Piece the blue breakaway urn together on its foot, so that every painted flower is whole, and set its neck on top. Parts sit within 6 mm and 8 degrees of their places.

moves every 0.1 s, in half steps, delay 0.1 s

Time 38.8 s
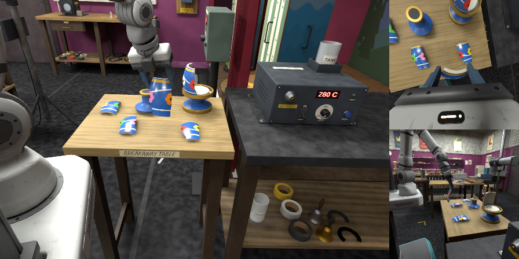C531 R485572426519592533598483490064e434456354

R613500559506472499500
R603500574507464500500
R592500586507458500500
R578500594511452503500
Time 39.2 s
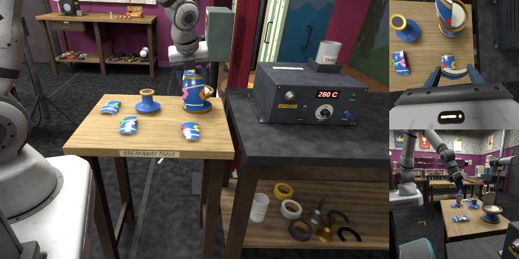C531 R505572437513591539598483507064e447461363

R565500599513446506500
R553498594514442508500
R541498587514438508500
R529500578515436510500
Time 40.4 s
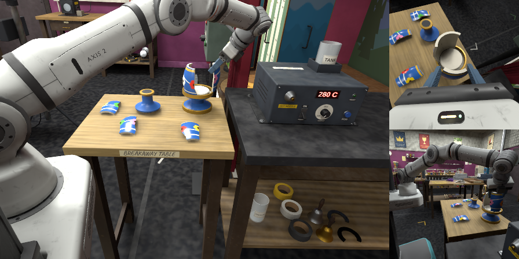C531 R523573481447578534535484592064e487518398

R499500503501496502500
R500496500
hold
hold
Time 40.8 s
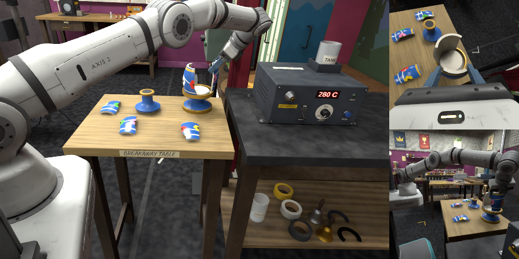C531 R522573482444577531530484594064e488524400

hold
R493506504
R485510506499500498500
R485510506
R490508503
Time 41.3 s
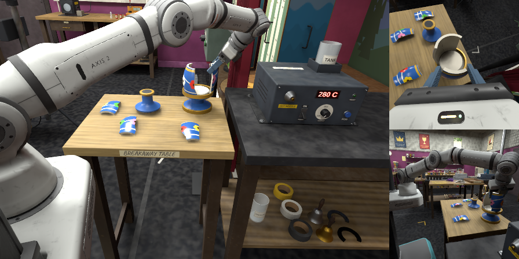C531 R521574483444577531530484594064e487522401

R494508501
R492506502
R494506501
R500508500
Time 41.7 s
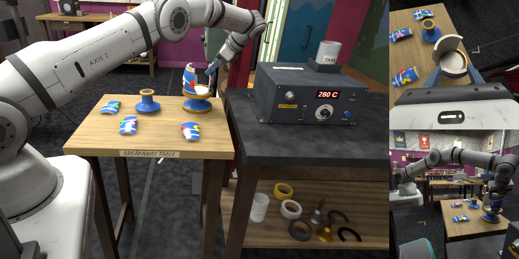C531 R519576484445577531530484594064e486520401

R502512499
R502514499
R502510499
hold
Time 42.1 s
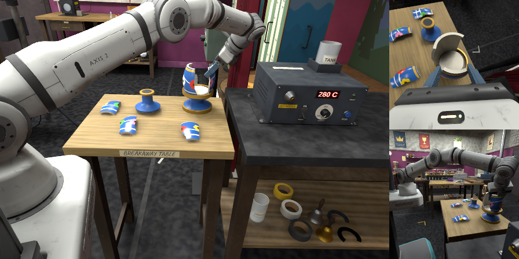C531 R519578484445577531530484594064e486521401

hold
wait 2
R500498500500500500510
R500498500500500500509
hold
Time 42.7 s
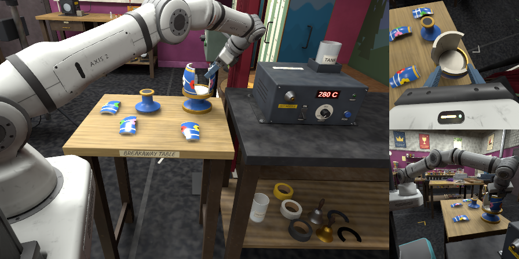C531 R519579484445577531530484594065e486521401

hold
hold
hold
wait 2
R502480499
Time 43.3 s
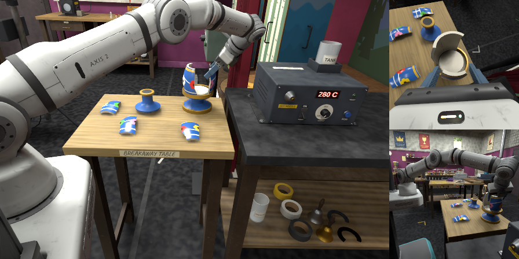C531 R519579484445577531530484594073e486521401

R503458498
R503446498
R503452498500500500495
R503466501495508499500
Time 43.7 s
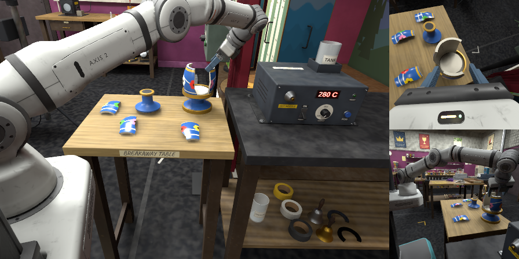C531 R520570484445577531530484594073e486520401

R503480501488518495495
R500486500481530490495
R500488500476540486500
R500492500469548483495
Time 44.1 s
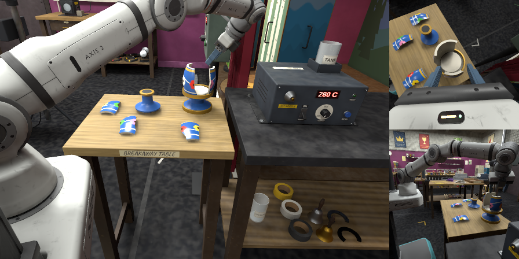C531 R520566484453583531544491589063e484514400

R502496499467554482500
R502500499467560480495
R502504499468564477500
R501506497468566477495
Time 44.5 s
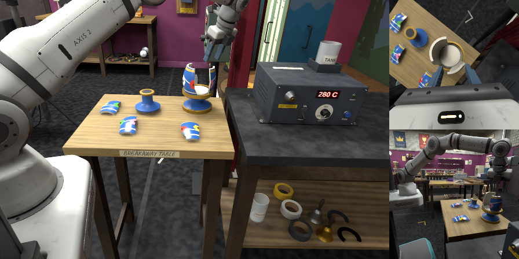C531 R520566483477594525576501565053e475502399

R502508499471568478500
R502508499475570477495
R502508499480568477500
R501508497482566478495
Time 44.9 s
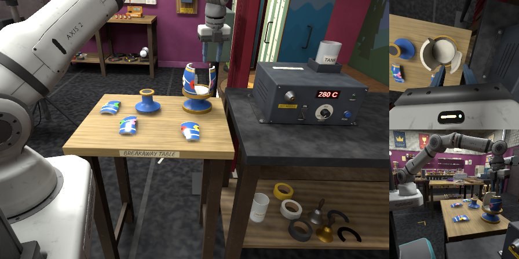C531 R521567483503599510597495522043e467497401

R501508497483564480500
R499508498486558480495
R499508498489552481500
R501506497493542483495
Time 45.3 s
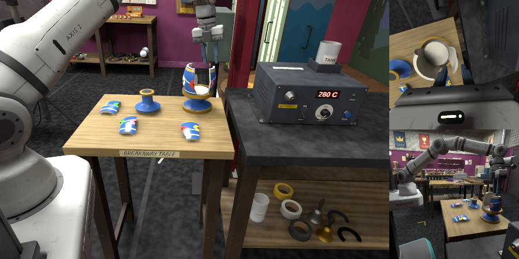C531 R521569483519598495596480480033e463499406

R502502499496532489500
R500500500497518495494
R500500500
hold
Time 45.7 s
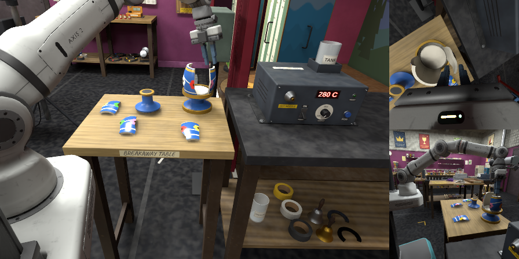C531 R521569483524596488589473463022e461503410

hold
hold
R507508496501500502500
R513516495502498503500
R515524494500498504500
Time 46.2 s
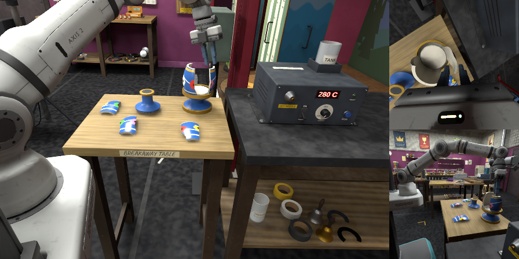C531 R521570482524596488589473463022e462503410

R511528496
R505526497
R503518498
R502510499
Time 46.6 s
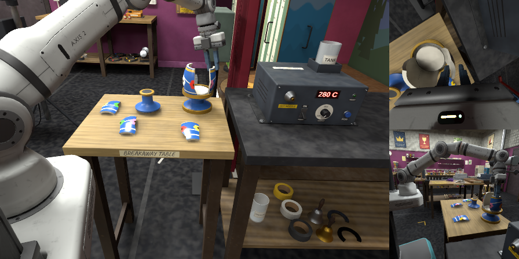C531 R524575481522597488590475463022e464505410

hold
R500500500
R500498500500500500495
hold
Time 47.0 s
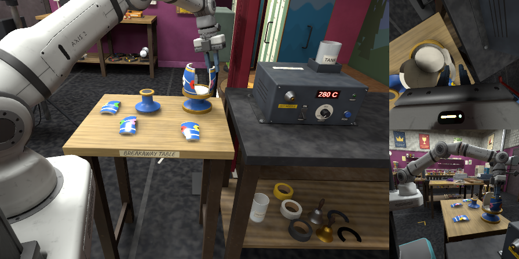C531 R524577481522597488590475463022e464505410

R500500500500500500495
hold
hold
hold
R499500498500500500495
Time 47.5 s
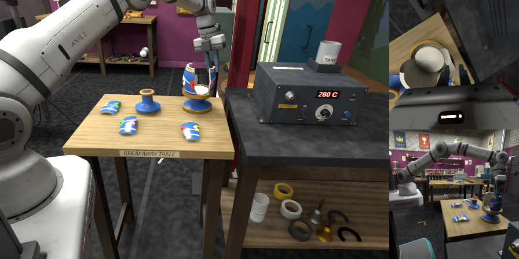C531 R524577481522597488590475463017e464505410

R499500498500500500495
hold
R500498500500500500495
R500498500500500500496
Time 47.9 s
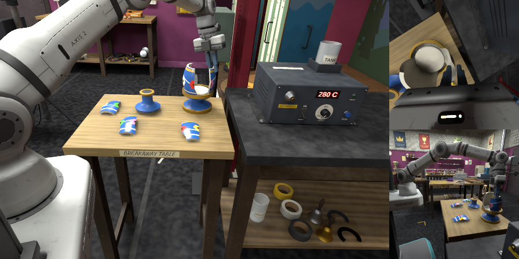C531 R524577481522597488590475463012e464505410

hold
R502500499500500500497
hold
hold
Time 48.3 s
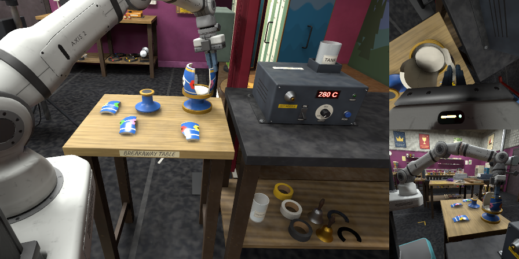C531 R524577481522597488590475464007e464505410

hold
R498500501500500496500
R493498504498498489500
R492496509498488485500
R493494516500476484500
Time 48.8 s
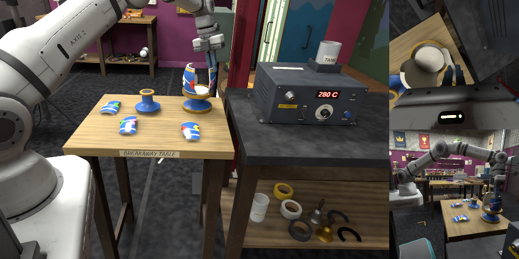C531 R523576482526596488589471465007e461503410

R498494520501460490500
R501494525500446496500
R503498529499440498500
R500500528502438499500
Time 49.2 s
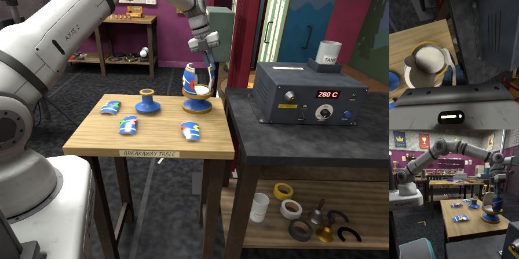C531 R522576486534594496593466489007e459500409

R497498527502438499500
R495498526502438499500
R488500528500438500500
R487498526500438500500
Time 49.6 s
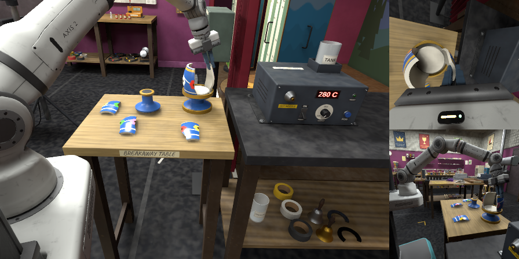C531 R521576492532594513587465536007e459496406

R485498522500440500500
R483498522502440499500
R479500519502438499500
R477498516500438500500
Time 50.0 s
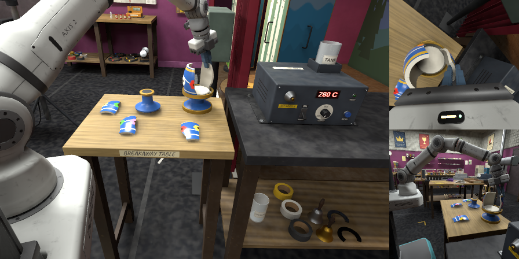C531 R518576496525594524566465566007e459495405

R476498514500438500500
R475500512501438502500
R475500508501438502500
R475500505500442500500
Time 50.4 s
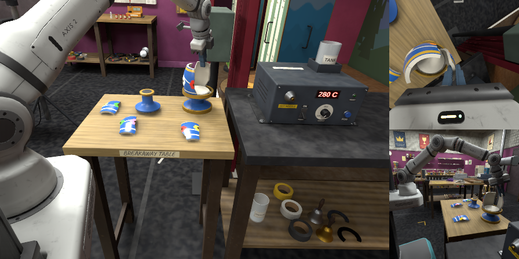C531 R513576500509594533526466590007e461496404

R479498503502454499500
R484498500502468499500
R493498500500484500500
R497500499
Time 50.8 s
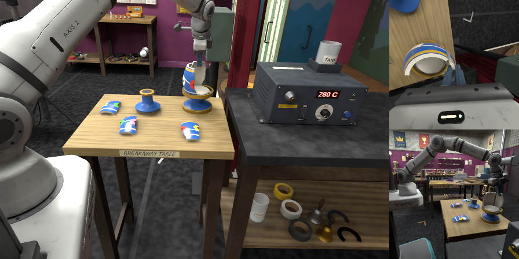C531 R509576500500594535500465594007e462496404

hold
R500498500501500502500
R500498500
hold
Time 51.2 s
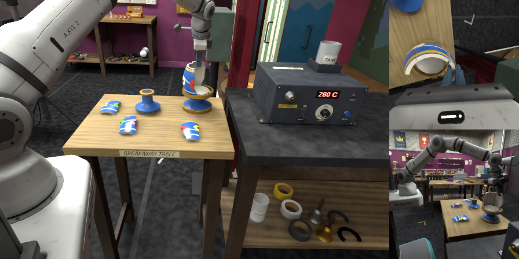C531 R509576500499594534498466594007e462496404

hold
R497500499502496499500
R496502500501492497500
R493504500501490497500
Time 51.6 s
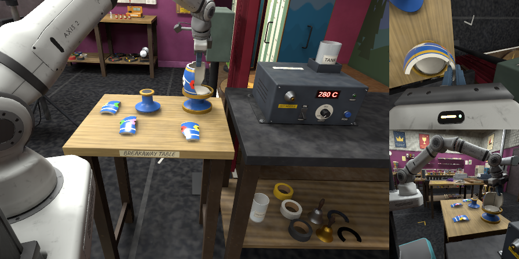C531 R509576500499594535496465594007e462496404

R495504499501488497500
R495502499500490500500
R497500499500492500500
R499500498
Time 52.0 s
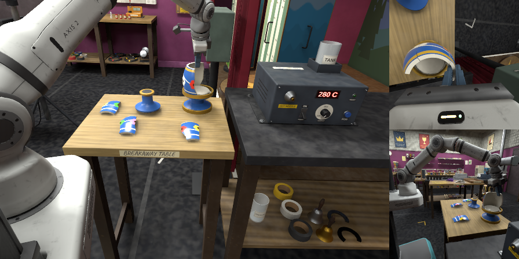C531 R507577500497594535488465593007e462496404

hold
hold
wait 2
R500498500500500500509
hold
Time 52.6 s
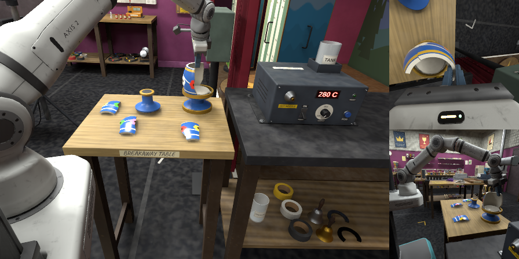C531 R507577500497594535487465593007e462496404

R500500500
hold
hold
hold
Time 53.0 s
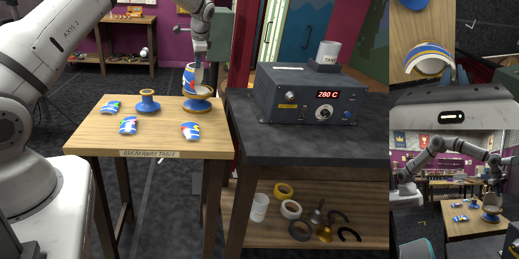C531 R507577500497594535487465593016e462496404

hold
hold
hold
R501474490
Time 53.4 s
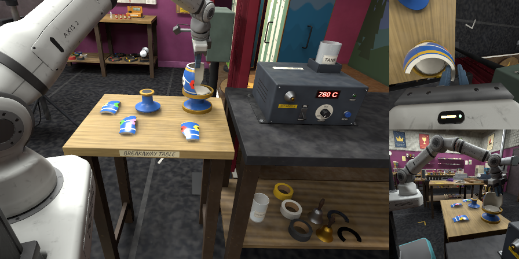C531 R507577500497594535487465593016e462496404

R501452481500502500540
R492452479500510500540
R479472480499522498540
R462482474497536499540
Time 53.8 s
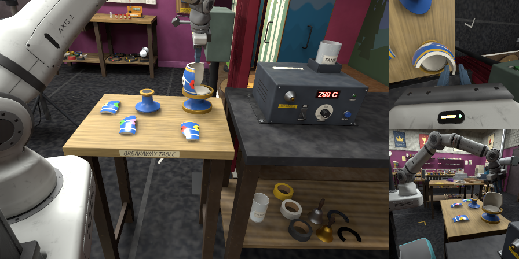C531 R506569496499594535492465593027e460491401

R447478461497546502532
R434480450498554504500
R427488446499558503500
R422494446504560502500
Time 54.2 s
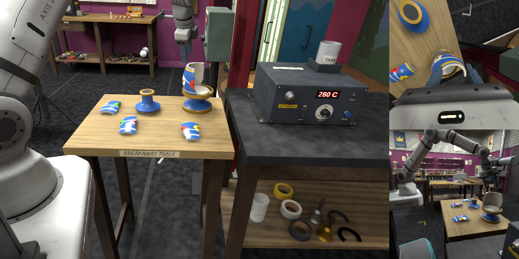C531 R493565487511594532529466589063e447476391

R425496447509558499500
R430498448513556499500
R435502452516552500500
R439506455517546502500
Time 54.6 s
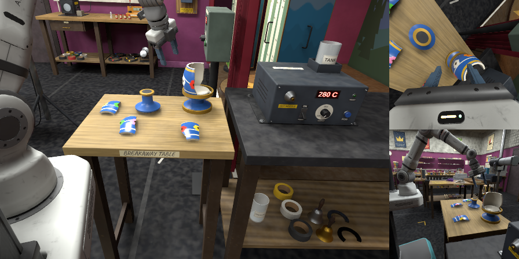C531 R479565477523591533558460571063e438468383

R443514457520540502500
R447524461521536504500
R449532465520534507500
R454540469518530511500
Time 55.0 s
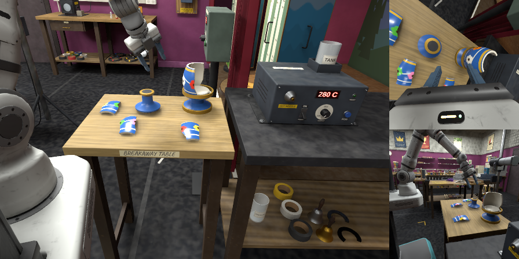C531 R466570467532586539577452542063e429462374

R459546469516526512500
R462554471513522514500
R463560473512520516500
R463562476510520517500
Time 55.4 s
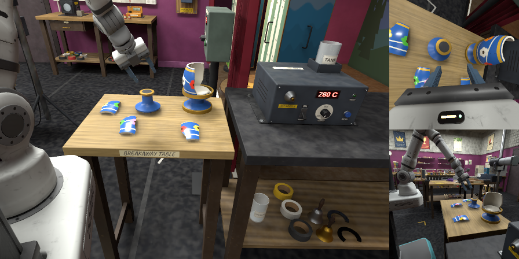C531 R459579462531585542586456526063e427462374

R465562476507518517500
R468558477505516516500
R470558476503516517500
R469554479503516517500
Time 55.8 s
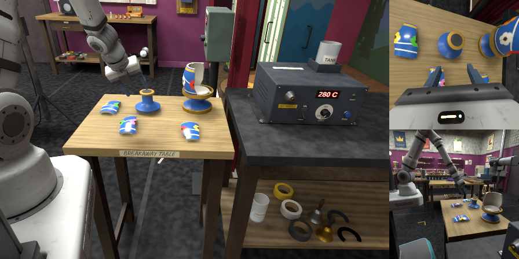C531 R451592457526587542593465513063e427464379

R472550479504514514500
R477542484504512511500
R479536487503510510500
R485526490504508507500
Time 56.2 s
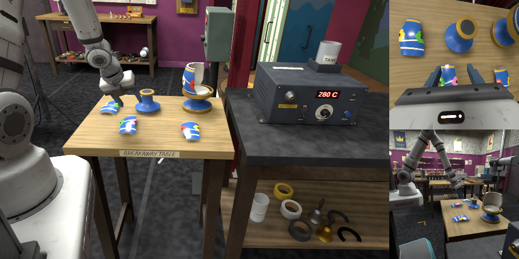C531 R446602452522588542597474504063e427467385

R491518492505506504500
R495508496
hold
hold
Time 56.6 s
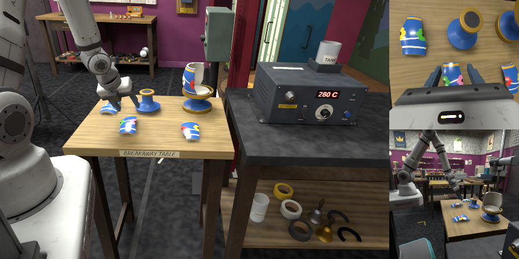C531 R444605451521588543597477500063e426469388

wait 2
R499508503501500502500
R500518507
R500534512
R498542513500498500500
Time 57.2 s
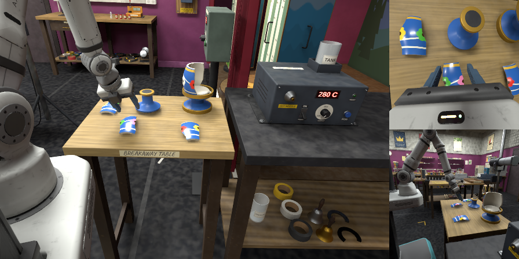C531 R444607452520588543597477500063e427472392

R497540511
R498530508
R500520504
R501512502
